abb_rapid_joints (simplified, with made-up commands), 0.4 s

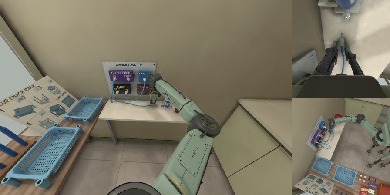R joints 65 85 -79 84 77 -90 124, 809 -244 29, 20 -6 -98, -94 26 -21, 20. Torso joints 524. Base. Head -16 38. Camera 239 -24 563, 76 -22 -62, -28 -96 0
MoveAbsJ [64.8,84.5,-79.4,84.4,76.5,-89.7,123.6], v10, fine, tool0;
g_MoveTo 19.7;
Set_torso [524.3];
Set_base [0.0,0.0,0.0];
Set_head [-16.0,38.0];

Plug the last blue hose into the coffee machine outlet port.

MoveAbsJ [64.6,83.7,-79.9,84.1,75.7,-89.2,123.9], v30, fine, tool0;
Set_base [0.2,-0.1,0.0];
